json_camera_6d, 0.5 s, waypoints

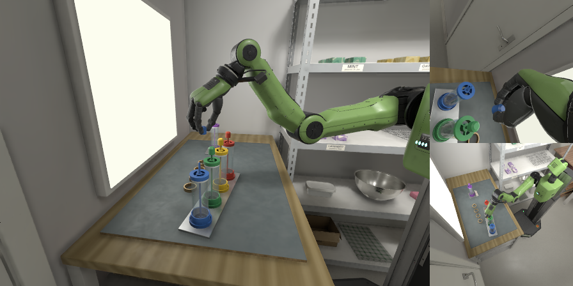R -32 -44 550, -16 83 53, -84 17 -51, 12, tips 15 32 124, 24 58 125, 6 60 125, -10 43 55. Base. Camera 412, 0 -95 -32
{"arm": {"position": [-0.032, -0.044, 0.550], "rotation": [0.515, 0.528, -0.675, -0.842, 0.168, -0.512], "gripper": 0.012, "thumb": [0.015, 0.032, 0.124], "index": [0.024, 0.058, 0.125], "middle": [0.006, 0.060, 0.125], "ring": [-0.010, 0.043, 0.055]}, "base": [0.000, 0.000, 0.000]}

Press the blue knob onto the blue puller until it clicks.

{"arm": {"position": [-0.042, 0.022, 0.495], "rotation": [0.630, 0.510, -0.586, -0.751, 0.206, -0.628], "gripper": 0.000, "thumb": [0.015, 0.047, 0.120], "index": [0.023, 0.052, 0.123], "middle": [0.006, 0.050, 0.120], "ring": [-0.010, 0.043, 0.056]}, "base": [0.000, 0.000, 0.000]}
